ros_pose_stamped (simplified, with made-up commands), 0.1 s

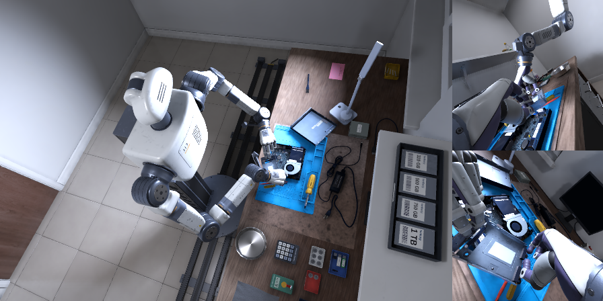R 423 97 807, 0 0 -100, 90 44 0, 4, tips 17 33 106, 18 61 108, 7 43 73, -10 40 65, -21 39 58. L 345 205 832, 30 -62 -73, -32 65 -69, 0, tips 15 -43 123, 23 -53 125, 6 -52 125, -10 -43 56, -22 -42 51. Base. Camera 551 -374 2179, -28 37 -89, 94 30 -18
right_pose: {position: {x: 0.4228, y: 0.0968, z: 0.8071}, orientation: {x: -0.527, y: -0.850, z: -0.001, w: 0.002}}
right_gripper: {position: 0.0041}
right_thumb: {thumb_x: 0.0172, thumb_y: 0.0332, thumb_z: 0.1061}
right_index: {index_x: 0.0180, index_y: 0.0614, index_z: 0.1077}
right_middle: {middle_x: 0.0065, middle_y: 0.0433, middle_z: 0.0727}
right_ring: {ring_x: -0.0096, ring_y: 0.0401, ring_z: 0.0648}
right_little: {little_x: -0.0213, little_y: 0.0392, little_z: 0.0582}
left_pose: {position: {x: 0.3454, y: 0.2048, z: 0.8316}, orientation: {x: -0.209, y: 0.906, z: -0.359, w: 0.083}}
left_gripper: {position: 0.0000}
left_thumb: {thumb_x: 0.0151, thumb_y: -0.0428, thumb_z: 0.1231}
left_index: {index_x: 0.0231, index_y: -0.0528, index_z: 0.1250}
left_middle: {middle_x: 0.0063, middle_y: -0.0520, middle_z: 0.1247}
left_ring: {ring_x: -0.0101, ring_y: -0.0427, ring_z: 0.0559}
left_little: {little_x: -0.0218, little_y: -0.0418, little_z: 0.0507}
base: {forward: 0.0000, left: 0.0000, turn_left: 0.000}

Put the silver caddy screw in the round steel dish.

right_pose: {position: {x: 0.4244, y: 0.0991, z: 0.8071}, orientation: {x: -0.527, y: -0.850, z: 0.000, w: 0.002}}
right_gripper: {position: 0.0044}
right_thumb: {thumb_x: 0.0173, thumb_y: 0.0330, thumb_z: 0.1061}
right_index: {index_x: 0.0174, index_y: 0.0619, index_z: 0.1076}
right_middle: {middle_x: 0.0065, middle_y: 0.0434, middle_z: 0.0740}
right_ring: {ring_x: -0.0097, ring_y: 0.0400, ring_z: 0.0660}
right_little: {little_x: -0.0212, little_y: 0.0392, little_z: 0.0589}
left_pose: {position: {x: 0.3455, y: 0.2050, z: 0.8321}, orientation: {x: -0.209, y: 0.905, z: -0.360, w: 0.083}}
left_gripper: {position: 0.0005}
left_thumb: {thumb_x: 0.0192, thumb_y: -0.0788, thumb_z: 0.1011}
left_index: {index_x: 0.0177, index_y: -0.0290, index_z: 0.1111}
left_middle: {middle_x: 0.0035, middle_y: -0.0257, middle_z: 0.1039}
left_ring: {ring_x: -0.0104, ring_y: -0.0422, ring_z: 0.0557}
left_little: {little_x: -0.0214, little_y: -0.0418, little_z: 0.0506}
base: {forward: 0.0000, left: -0.0001, turn_left: 0.000}
